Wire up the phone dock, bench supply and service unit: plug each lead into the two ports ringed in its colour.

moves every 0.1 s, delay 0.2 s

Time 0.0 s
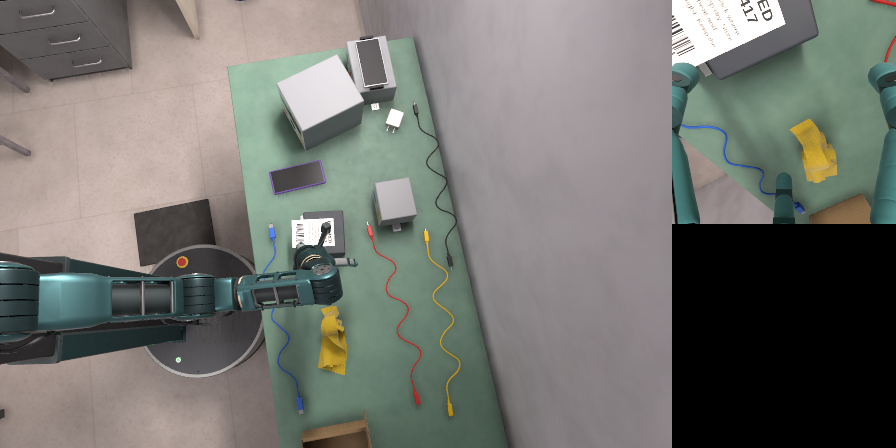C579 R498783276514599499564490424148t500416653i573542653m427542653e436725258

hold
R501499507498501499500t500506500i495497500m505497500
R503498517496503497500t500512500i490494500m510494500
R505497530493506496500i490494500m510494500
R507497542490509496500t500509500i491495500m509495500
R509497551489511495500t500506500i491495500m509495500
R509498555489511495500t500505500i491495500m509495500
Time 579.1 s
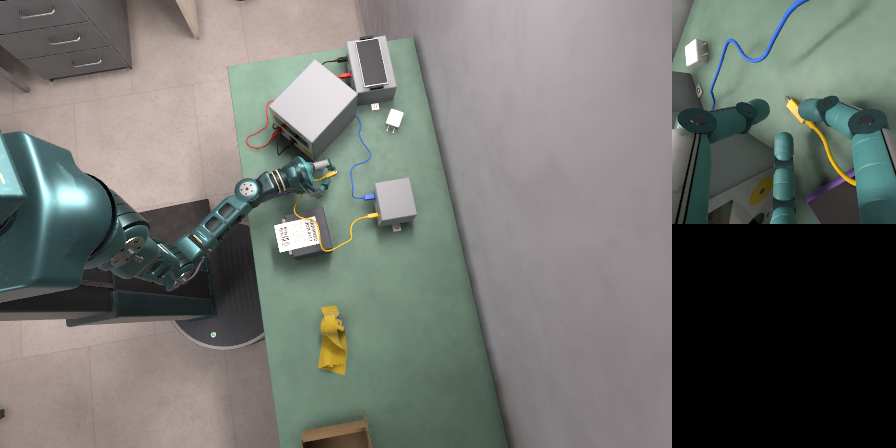C579 R502802347565570530436571471030t500477652i520512652m480511653e409759277

R501511500
R500511499
R500510500
hold
R500503500m499501500
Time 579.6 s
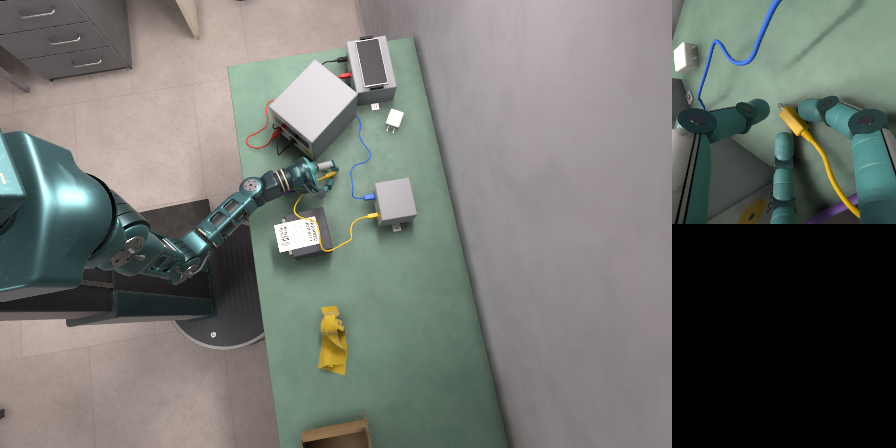C579 R504808348566569528436572472030t500477652i520512652m480511653e413759280

Ri500500501m498501500
hold
R500502500t500503500i499500501m501499500
Rt500508500i497498501m503498501
Ri496498500
Ri496498500m503498500
Rt500504500i496498500m504498500
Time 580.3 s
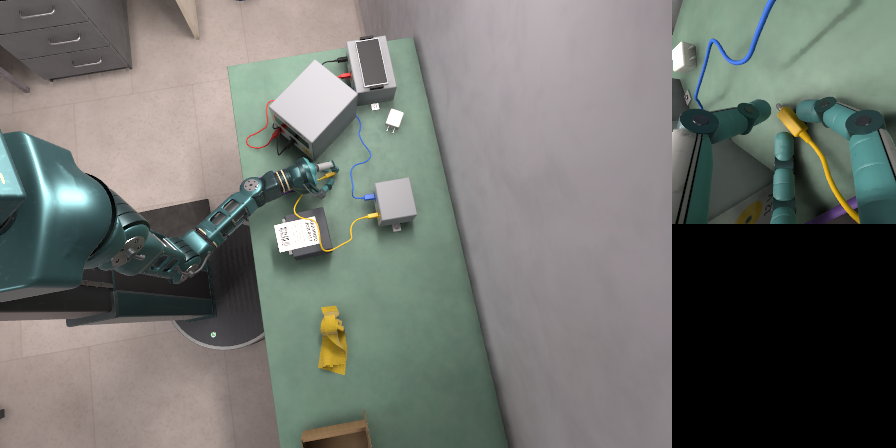C579 R504809348566569528437572472025t500479652i518510652m482510652e413759281

Ri496498500m504498500
Rt500510496i488493494m512493494
Rt500521487i474485481m526485481
Rt500526482i467481472m533481472
R500501500t500492504i500500501m500500501
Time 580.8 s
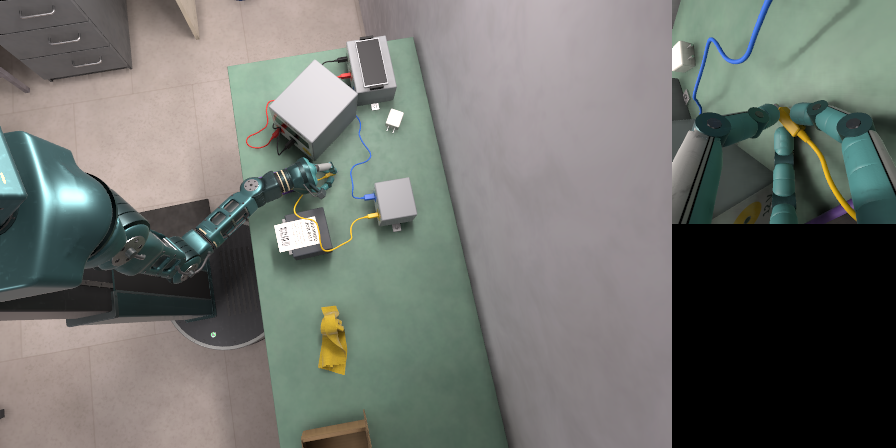C579 R504809349566570528436572472011t500488652i513507652m487507652e413759281

R500502500t500490507i495497498m505497498
R500503500t500496504i485491491m515492491
R500504500t500512493i477487484m523487484
Rt500495502i500500501m500500501
Rt500490504
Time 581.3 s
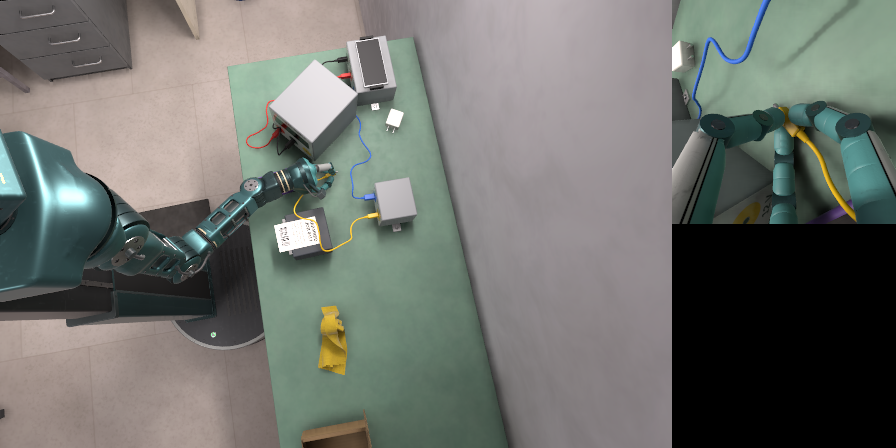C579 R504809349566569528436572472007t500492651i512507652m488507652e413759281

Rt500487506
Rt500495502
hold
Rt500502499m501500501
hold
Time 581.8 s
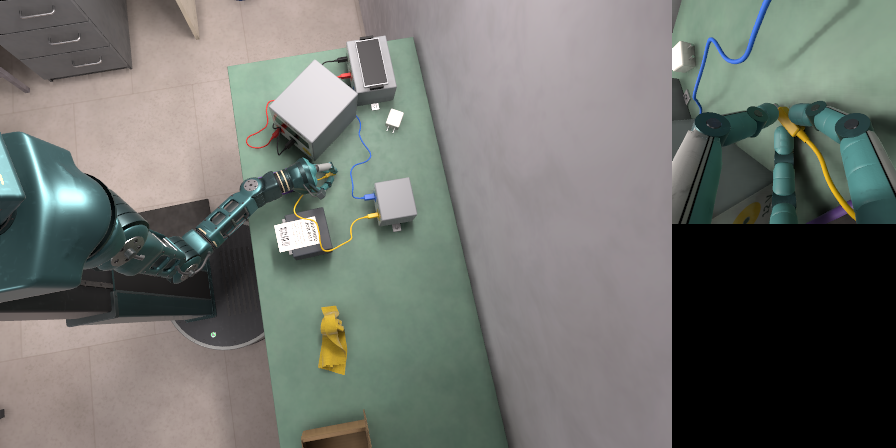C579 R504809349567569528437572472011t500486653i512507652m488507653e413759281

Ri499499501
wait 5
Ri498499499
hold
Rm501499499
hold
Rt500502500
Rt500504498i493496497m507496497
Rt500510495i486492492m514492492
Rt500514492i479488487m521488487
Rt500513493i478487485m523487485
Rt500507496
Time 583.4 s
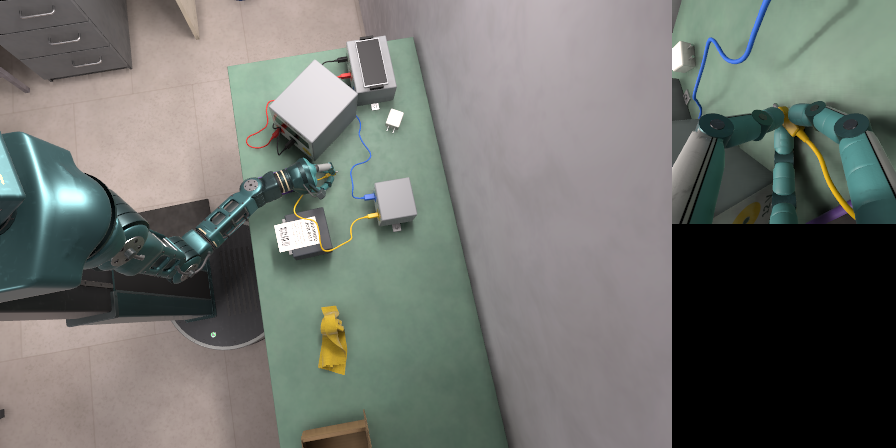C579 R504809349567569528437572472006t500493649i512507652m488507652e413759281

hold
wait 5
R500497500
R500491500
R501484501
R500482500
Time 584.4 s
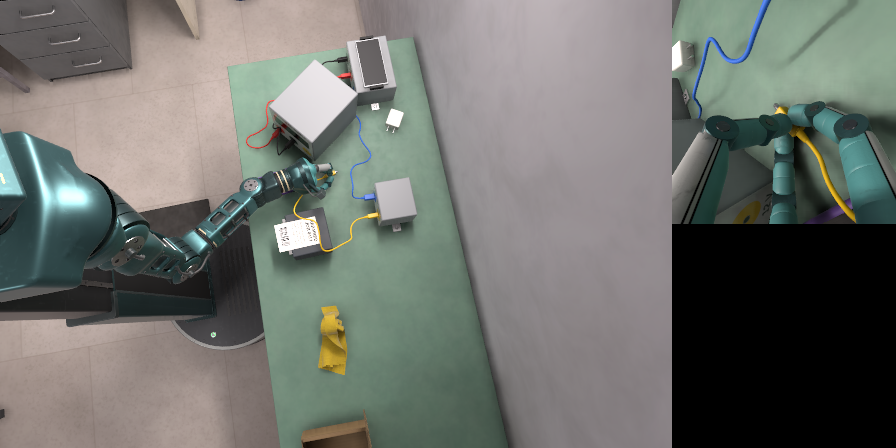C579 R503809348566570528436572472001t500499646i511507652m489506652e413759281

R499484500
R499488500
R500493500
hold
hold
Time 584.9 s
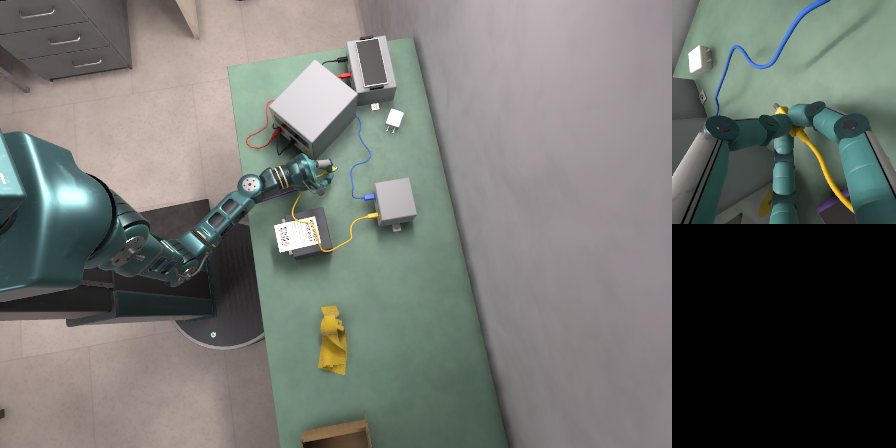C579 R503801349566570528436572472001t500499646i511507652m489506652e412759279

hold
R492494499501500499500
R484488497502501498500
R478486497503500497500
R476487497504498496500
R476492496505496495500
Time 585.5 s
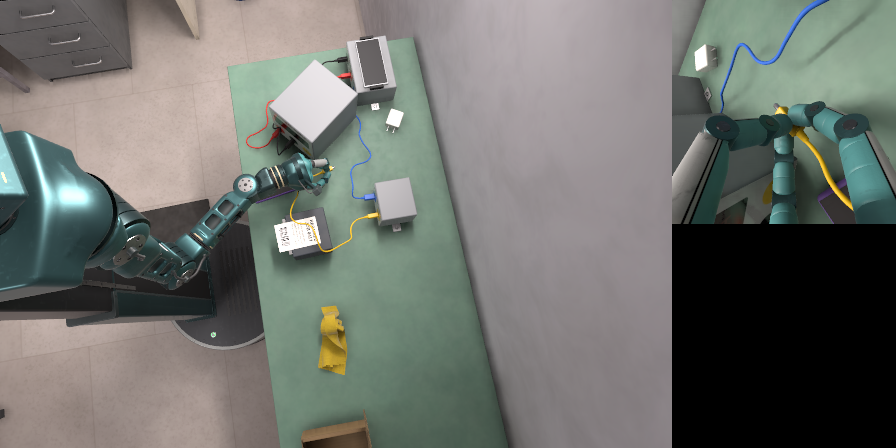C579 R500798348567568529437573473001t500499646i511507652m489506652e410759276

R478497497505495495500
R482502499504494495500
R486505500503493494500
R488506502502492494500
R489506505502491495500
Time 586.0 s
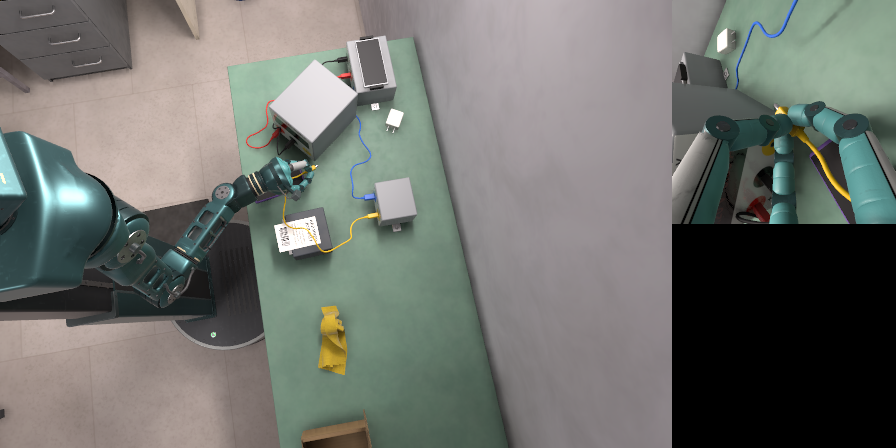C579 R488794347570560539446580475001t500499646i511507652m489506652e405757266

R489505507501490497500
R489504507500490498500
R490504508499491499500
R491506508498491502500
R494506506496492504500
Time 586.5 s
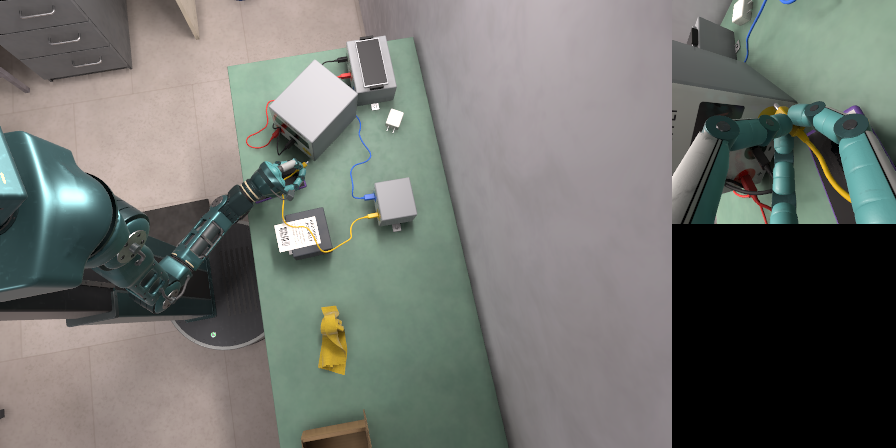C579 R482797350568553551457585469001t500499646i511507652m489506652e403756264

R496505504495494506500
R497504504496495506500
R498503503497497505500
R499502501498498503500
hold
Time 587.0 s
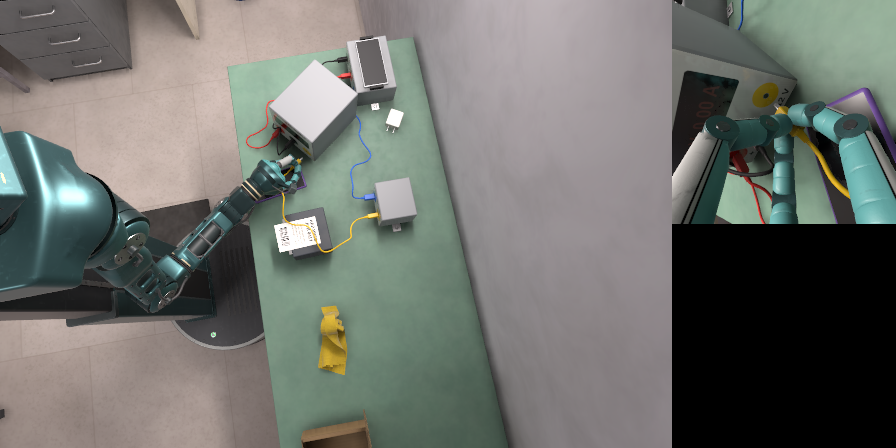C579 R479800353556561556456579458001t500499646i511507652m489506652e401756265

hold
hold
R502500503500500501500
R504500506
R506500507500499501500
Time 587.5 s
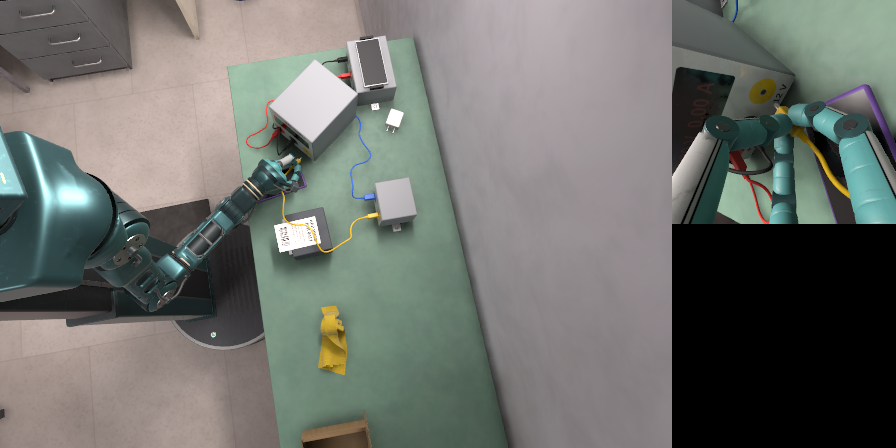C579 R479801354553564556454577456001t500499646i511507652m489506652e401756265

R505500507
R505499506
R504500505499499501500
R503500503
R502499501500500500500
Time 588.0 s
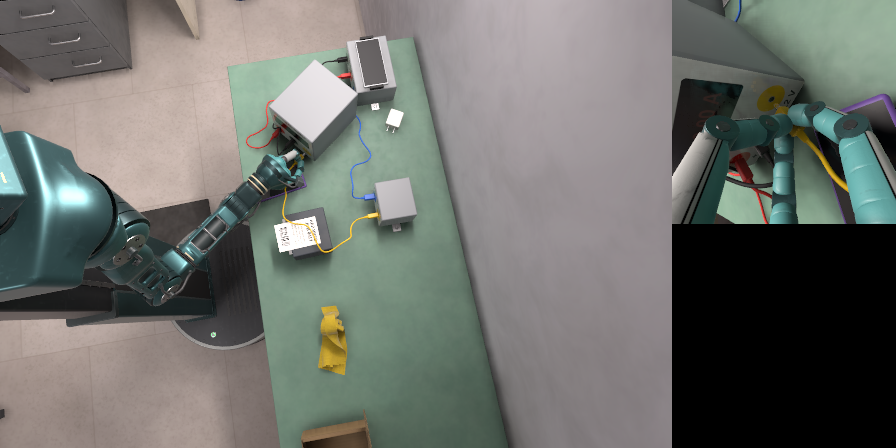C579 R481801357552564556454576455001t500499646i511507652m489506652e403757268

hold
R500500500
hold
R501501501
R502500502
R503500503
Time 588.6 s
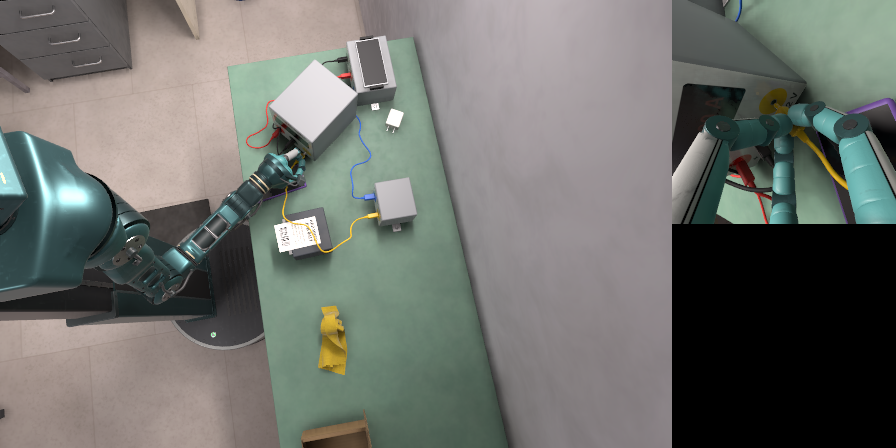C579 R482801358551565556453576455001t500499646i511507652m489506652e403757269

R503501503
R502500502500500499500
hold
R501500501
hold
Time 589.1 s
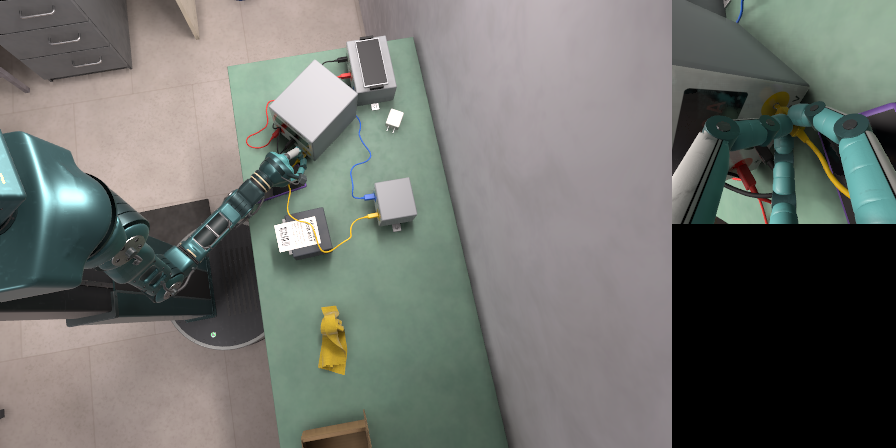C579 R483801359552565556454576455001t500500646i511507652m489506652e404758270

hold
R501499501
hold
R501500502
hold
R502501502
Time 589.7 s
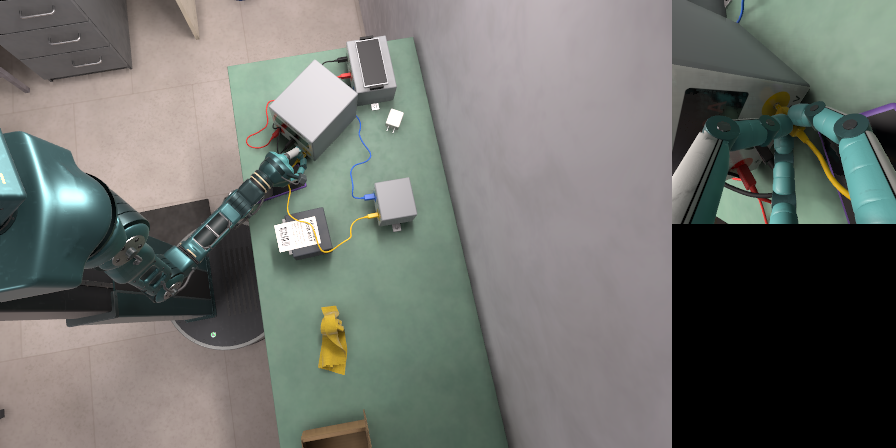C579 R483801359552565556454576455001t500500646i511507652m489506652e404758270

hold
R503500502
R503499502
R503499503
R503500503
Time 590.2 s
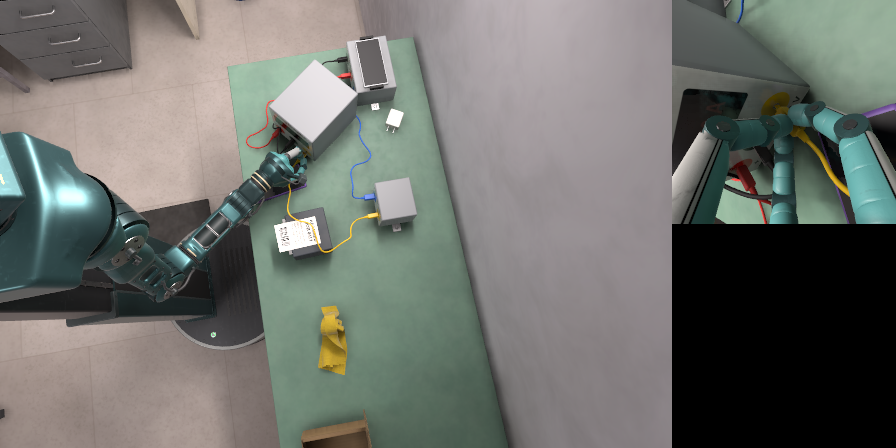C579 R483801359552565556454576454001t500500646i511507652m489506652e404758270

hold
R503500503i478488485
Rt500502499i478488485
Ri478488485
Rt500505497i474486482m526486482
R503499503t500509494i470483476m530483476
Ri469483476m531483476
R502500504t500509494i469483475m531483475
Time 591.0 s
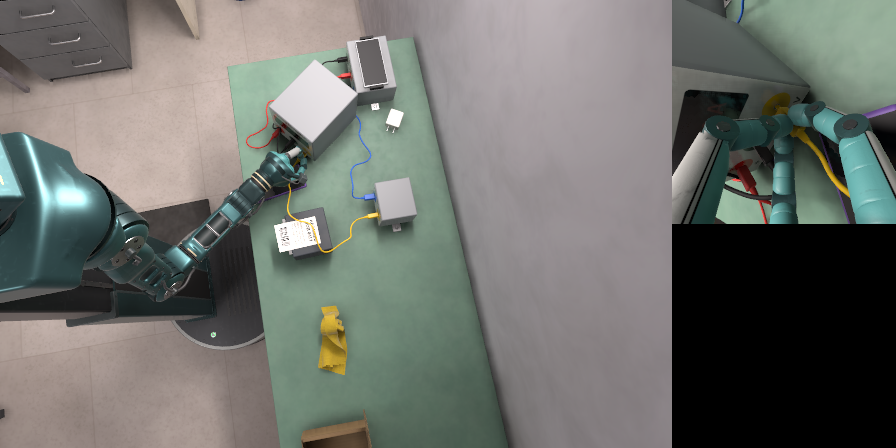C579 R483801359552565556454576454001t500500646i511507652m489506652e405758271

Rm531483475
R503501504m531483475
R503501503m531483475
R504501502i469483475m531483475
R504500502m531483475
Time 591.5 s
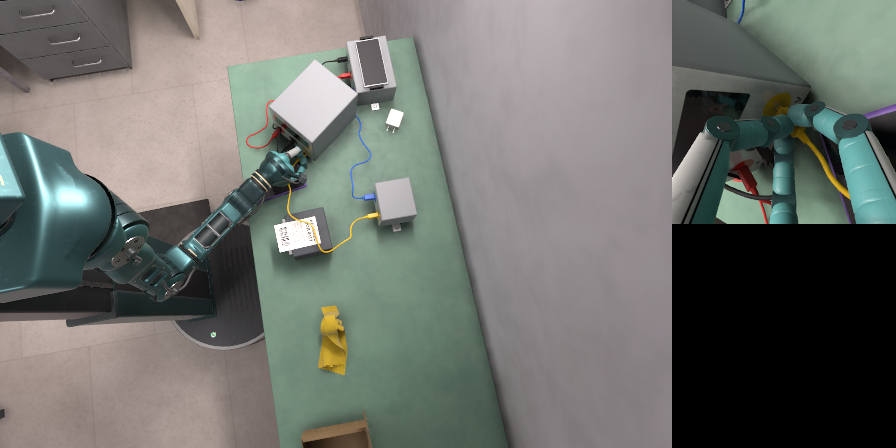C579 R483801359552565556454576454001t500500645i511506652m489506652e405758271

R503500503i469483475m531483475
R503500504
hold
hold
R503499504t500510494i467482473m533482473
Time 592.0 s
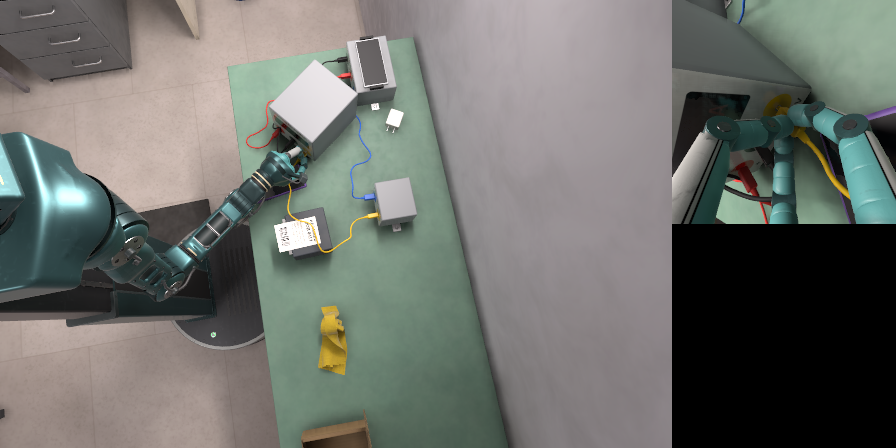C579 R483801359552565556454576454001t500501645i511506652m489506652e405758271

Rt500511492i465481470m535481470
R502500504i465481470m535481470
R502501504i465481470m535481470
R503502504i465481470m535481470
Ri465481470m535481470
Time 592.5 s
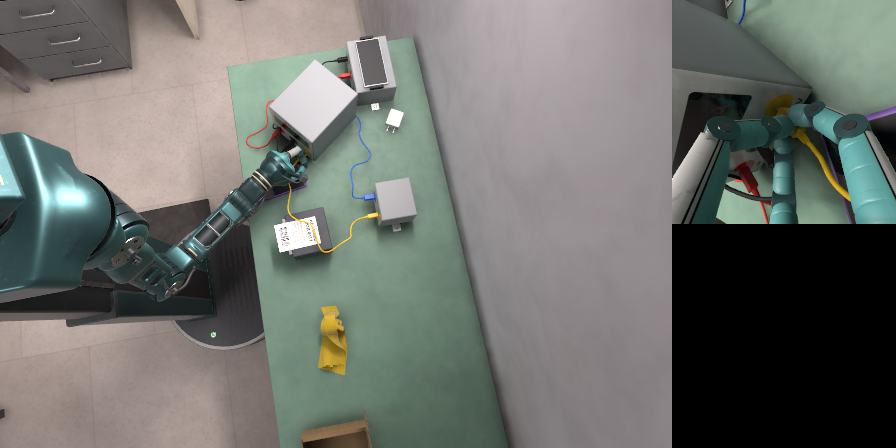C579 R483801359552565556454576454001t500501645i511506652m489506652e405758271

R504501504i465481470m536481470
R505500504i465481470m536481470
Rt500510493i465481470m536481470
R504500505i465481469m536481469
Ri464481469m536481469
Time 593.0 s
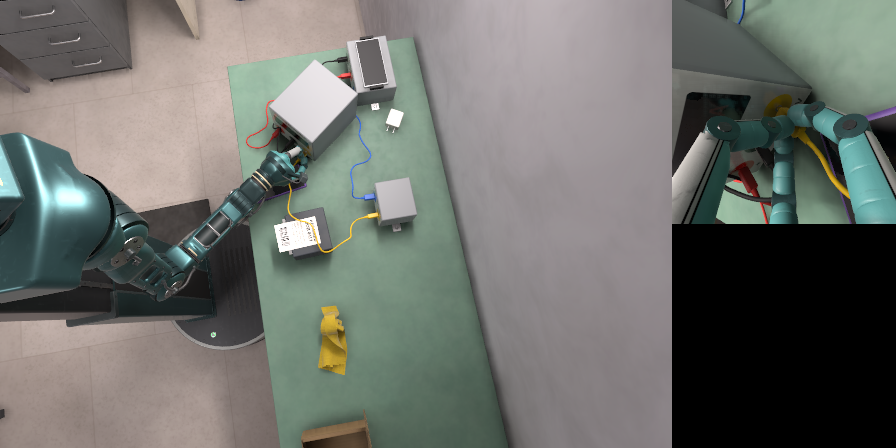C579 R483801359552565556454576454001t500501645i511506652m489506652e405758271

Ri464481469m536481469
Ri464481469m536481469
Ri464481469m536481469
Rt500512492i463480467m537480467
Rt500513491i461480464m539480464
R504500505i461480464m539480464
Ri461480464m539480464
R503501505i461480464m539480464
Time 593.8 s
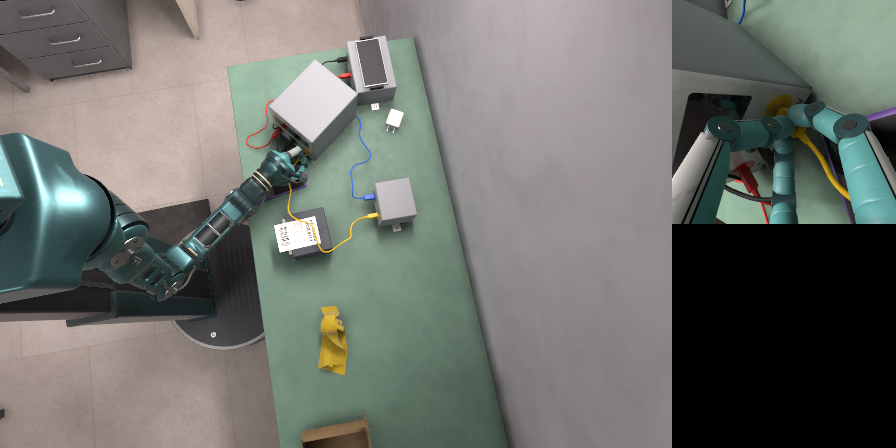C579 R483801360552565556454576454001t500501645i511506652m489506652e405758271

R504502505i461480464m539480464
Ri461480464m539480464
R505501505i461480464m539480464
Ri461480463m539480463
Ri461480463m539480463
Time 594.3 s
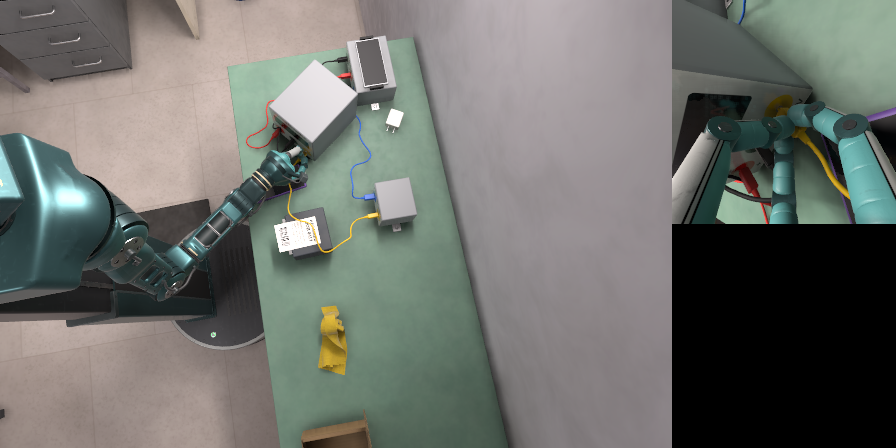C579 R484801360552565556454576454001t500501645i511506652m489506652e405758271

R505501506i461480463m539480463
Rt500512491i461480463m539480463
Ri461480463m539480463
Ri461480463m540480463
Rt500512492i461480464m540480464
